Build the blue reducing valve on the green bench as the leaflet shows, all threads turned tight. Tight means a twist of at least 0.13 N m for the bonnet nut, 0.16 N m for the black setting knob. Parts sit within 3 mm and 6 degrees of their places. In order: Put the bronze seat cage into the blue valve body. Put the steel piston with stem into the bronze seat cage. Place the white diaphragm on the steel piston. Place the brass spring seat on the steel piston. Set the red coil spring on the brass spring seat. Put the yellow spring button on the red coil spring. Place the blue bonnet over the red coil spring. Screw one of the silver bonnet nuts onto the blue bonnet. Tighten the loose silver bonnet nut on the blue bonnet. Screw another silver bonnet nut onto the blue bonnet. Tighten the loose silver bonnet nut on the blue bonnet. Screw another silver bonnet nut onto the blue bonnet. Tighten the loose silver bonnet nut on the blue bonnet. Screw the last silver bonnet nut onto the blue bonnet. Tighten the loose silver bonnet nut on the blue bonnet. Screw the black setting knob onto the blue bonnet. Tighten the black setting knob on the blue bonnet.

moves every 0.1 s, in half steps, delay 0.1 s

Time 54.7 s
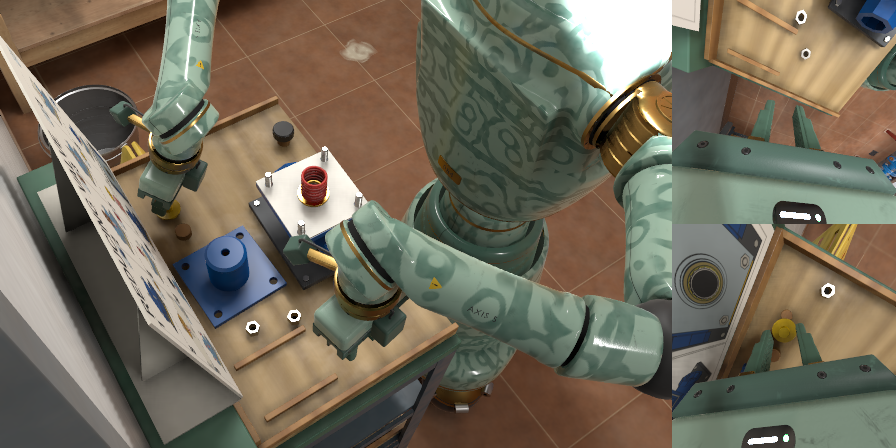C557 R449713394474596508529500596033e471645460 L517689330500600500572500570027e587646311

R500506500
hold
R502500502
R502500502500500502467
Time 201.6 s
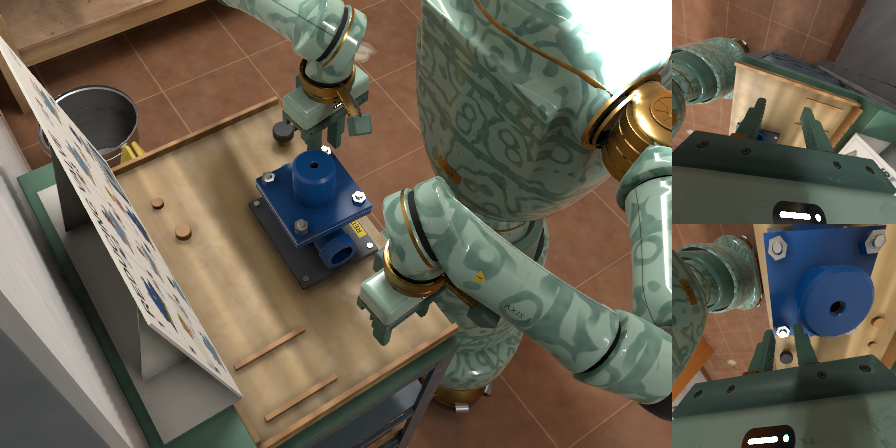C557 R508687404500600500427500432027e469651463 L530685335500600500421500438050e593655308

R483478530500440500521e491482536
R475508537500422498500
R473526543500410498500
R473534547500404500500
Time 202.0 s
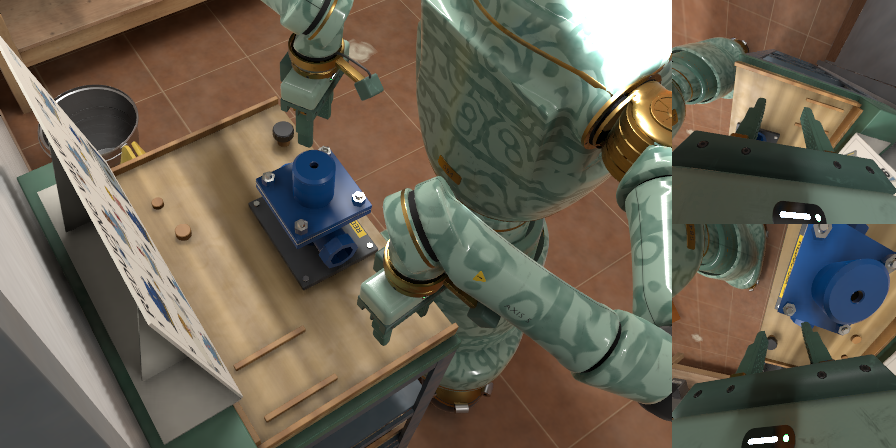C557 R503687412500600500474500403048e467649473 L530685335500600500421500438050e593655308

R473538547500404500500
R473540545500404500500
R473540545500404500500
R473538545500404500500
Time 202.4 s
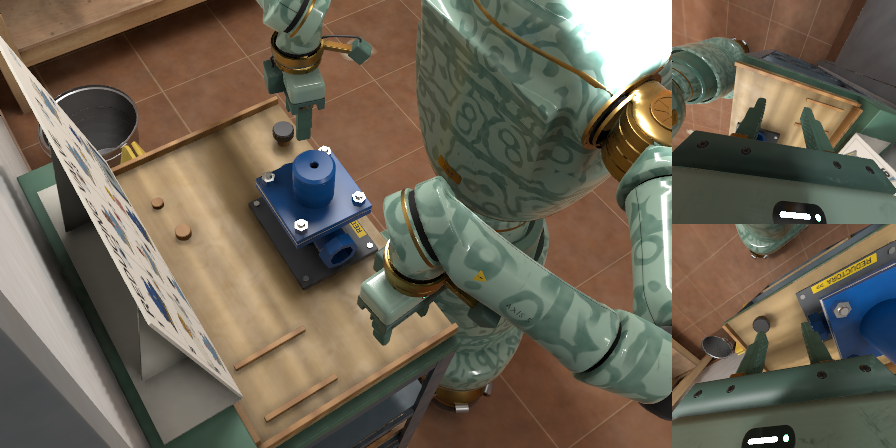C557 R496697422500600500546500411048e466650487 L530685335500600500421500438050e593655308

R475536543498408498500
R479530536500424498500
R483522528500444500500
R492510514500470502500
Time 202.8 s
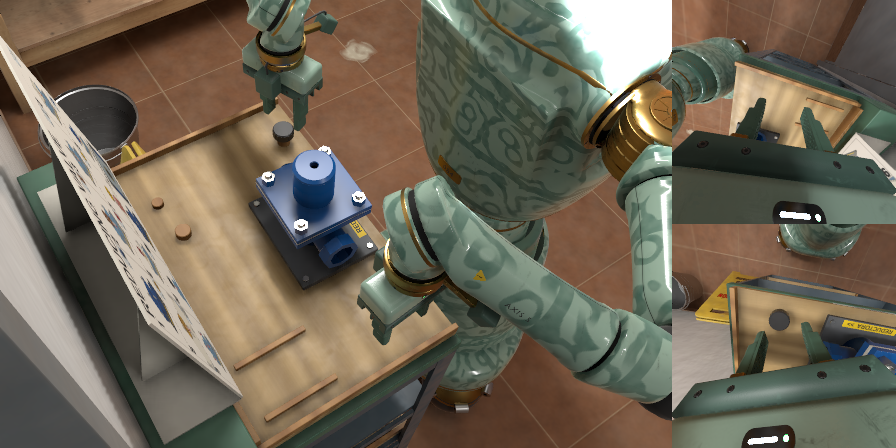C557 R491703430500600500587499451048e467651498 L530685335500600500421500438050e593655308

hold
hold
R502522500500500500500
R504544502
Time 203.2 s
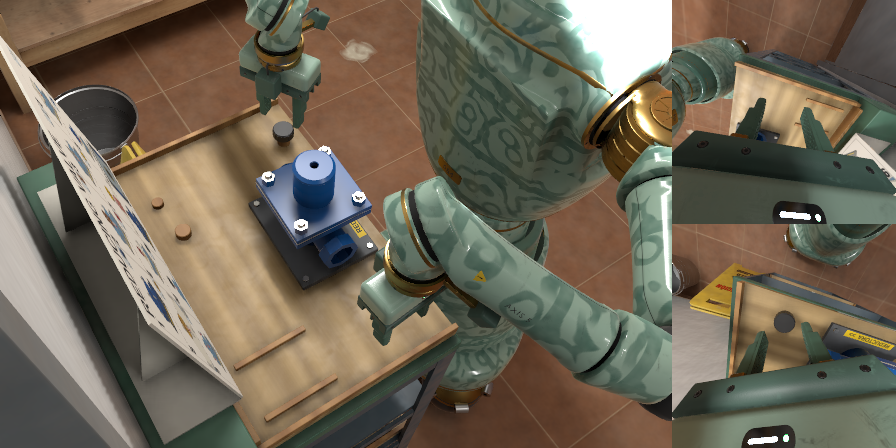C557 R491706430500600500589500455048e467652498 L530685335500600500421500438050e593655308

R504544502
R502536502
R502522502
R500508500498500500460
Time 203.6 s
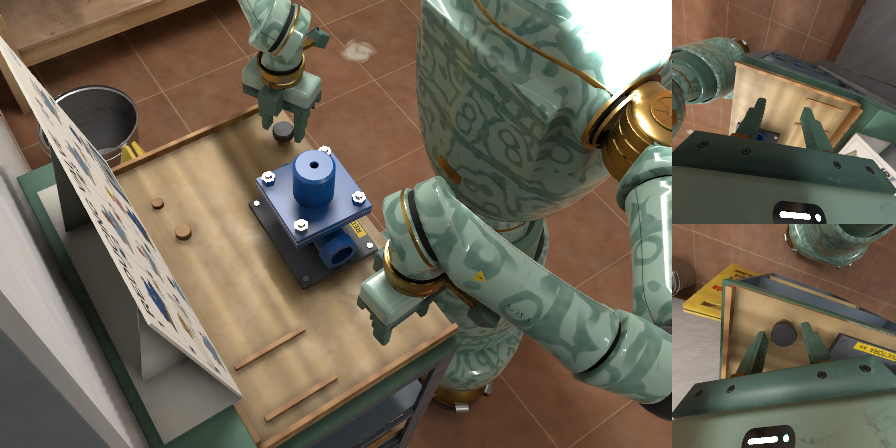C557 R492714430500600500589500455048e466657498 L530685335500600500421500438050e593655308

R500502500500500500460
R502500500500500500460
R502500500500500500490
R500494502500500500490
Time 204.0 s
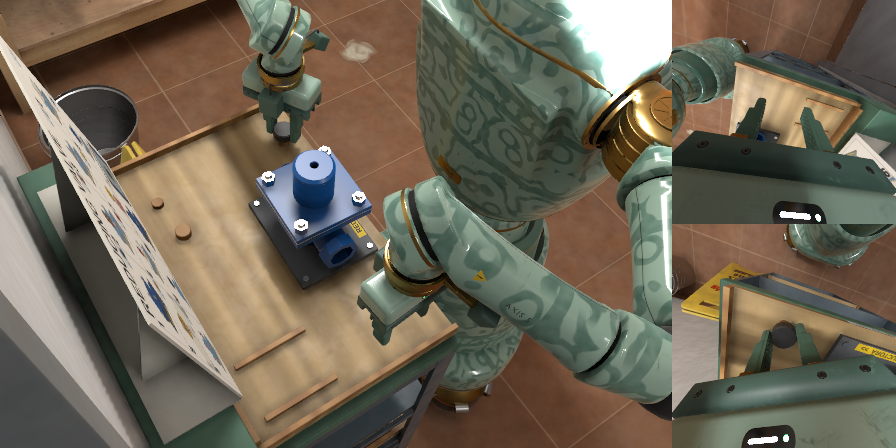C557 R492714430500600500590500455033e466657498 L530685335500600500421500438050e593655308

R500470502500500500490
R502440498500496500500
R502420486500478500500
R505414472500458500500
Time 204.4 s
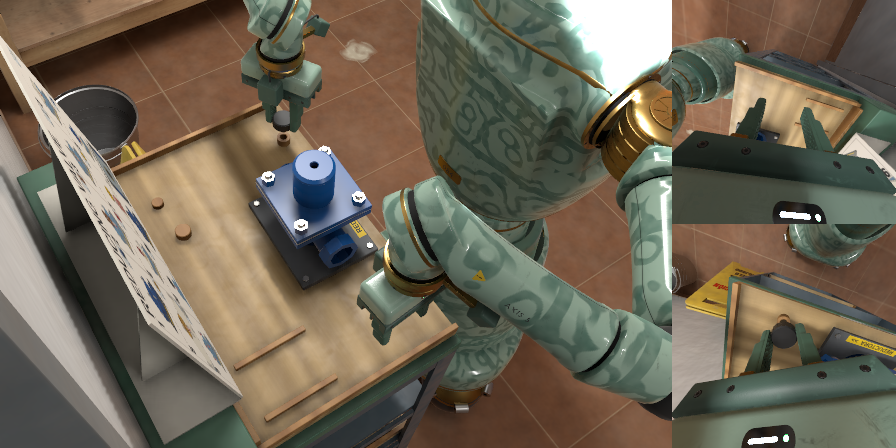C557 R492700428500600499594500466033e467650497 L530685335500600500421500438050e593655308

R507422460500438500500
R509436452500422500500
R511446448500414500500
R511454446500410500500
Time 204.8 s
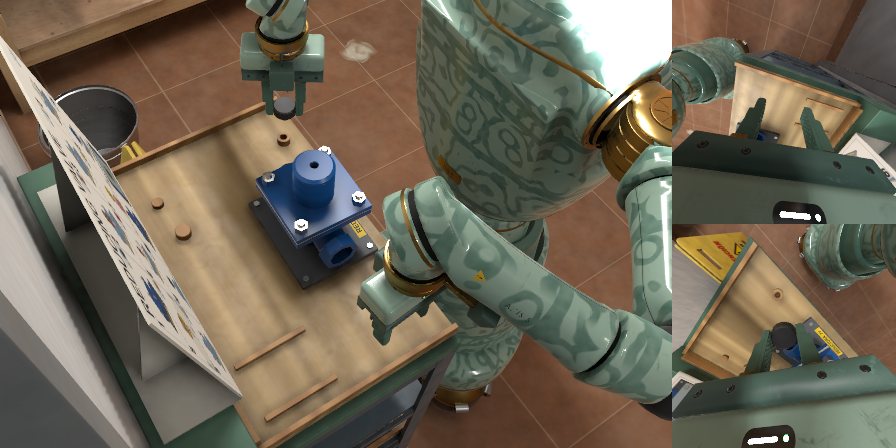C557 R494688419500600500599500517033e468639487 L530685335500600500421500438050e593655308

R511458444498408500500
R511460444498408498500
R509462446498410500500
R509462446498410500500
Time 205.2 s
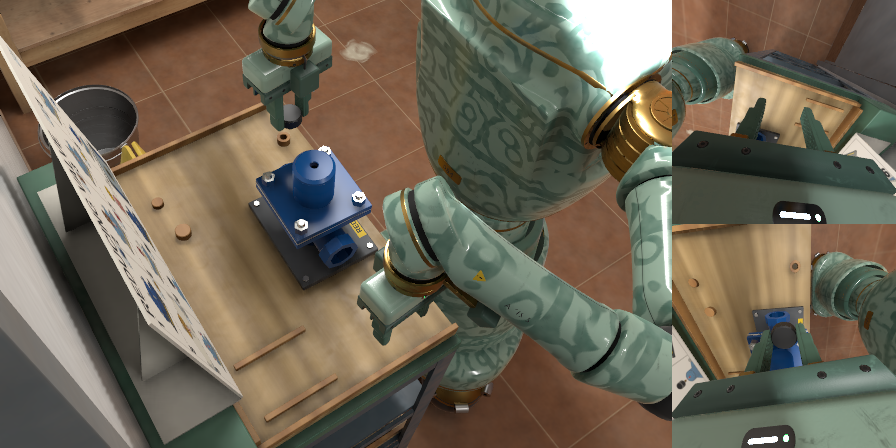C557 R496679407500600500565500576033e472630475 L530685335500600500421500438050e593655308

R511460446500406500500
R511460446500408500500
R511460444498408500500
R511464446498410500500
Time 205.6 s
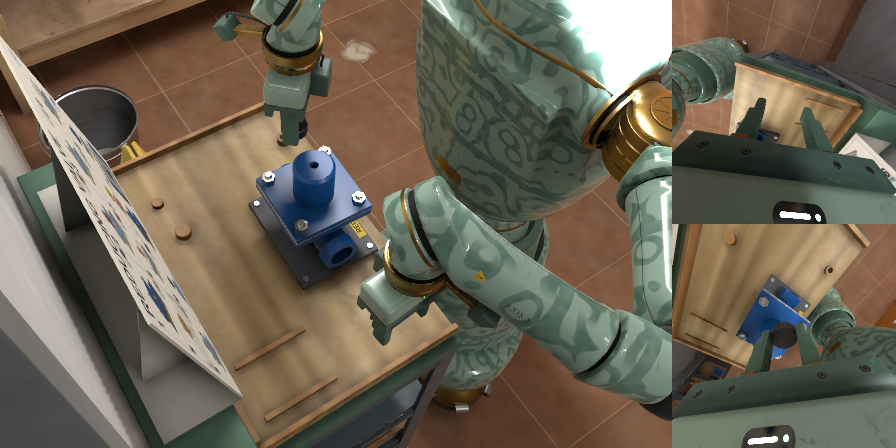C557 R499669393500600500491500600033e478623464 L530685335500600500421500438050e593655308

R509476454498420500500
R507490462498434500500
R505512474500454500500
R504526484500472500500
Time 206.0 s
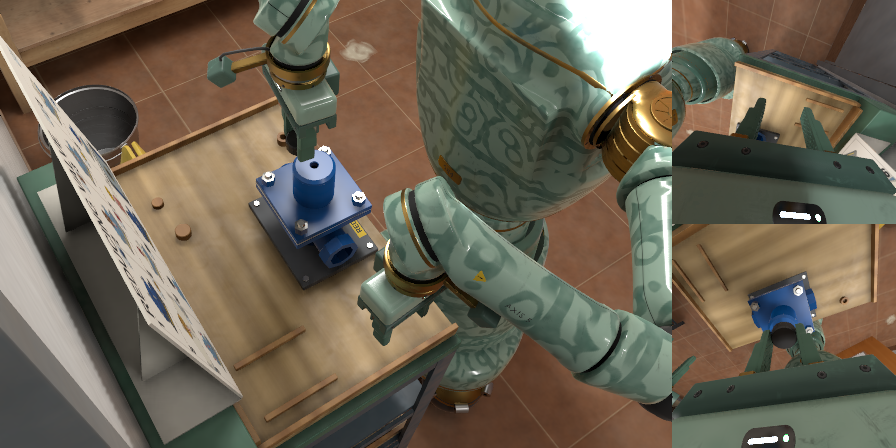C557 R500669386500600500451500587033e482621456 L530685335500600500421500438050e593655308

R502520494498486500500
hold
hold
hold
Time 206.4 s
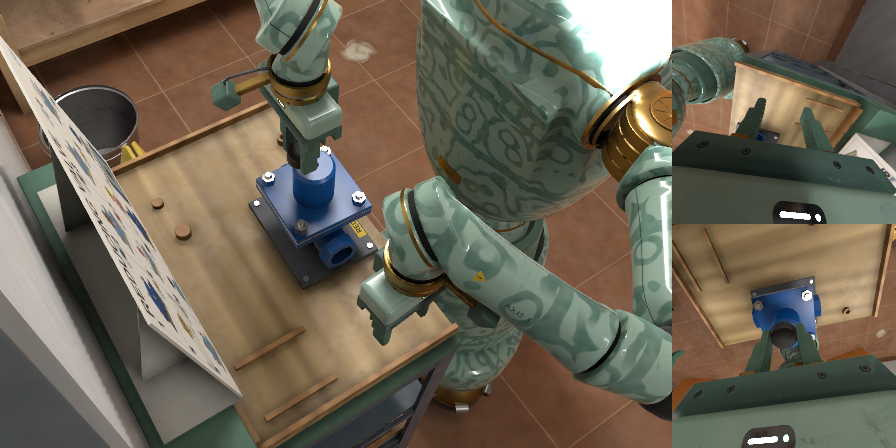C557 R500671385500600499446501584033e482622455 L530685335500600500421500438050e593655308

R516504510
R528508519
R522506517
R510506508
